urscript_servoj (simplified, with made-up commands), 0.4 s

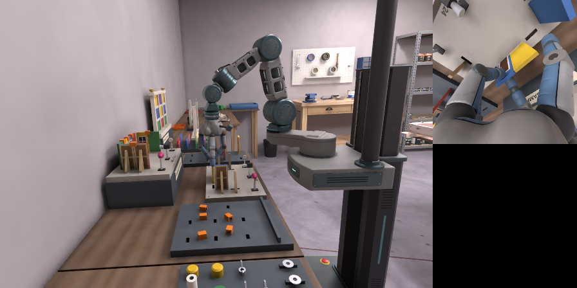R joints 34 -49 5 127 1 46 11, 494 -15 97, 4 0 -100, 100 7 4, 5, tips 0 -11 156, 97 0 156, 0 13 157, -98 0 156. Torso joints 575. Base. Camera 421 988 402, 5 -97 -24, -100 -4 -5
servoj([0.5943, -0.8611, 0.0906, 2.2167, 0.0100, 0.7949, 0.1874])
rq_move(246)
set_thumb([0.000, -0.011, 0.156])
set_index([0.097, 0.000, 0.156])
set_middle([0.000, 0.013, 0.157])
set_ring([-0.098, 0.000, 0.156])
set_torso([0.575])
set_base([0.000, 0.000, 0.0000])

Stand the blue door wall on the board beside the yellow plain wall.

servoj([0.5949, -0.8563, 0.0542, 2.1957, 0.0103, 0.8516, 0.1816])
rq_move(209)
set_thumb([0.000, -0.024, 0.157])
set_index([0.114, 0.000, 0.146])
set_middle([0.000, 0.024, 0.157])
set_ring([-0.118, 0.000, 0.143])
set_base([0.000, 0.000, -0.0002])
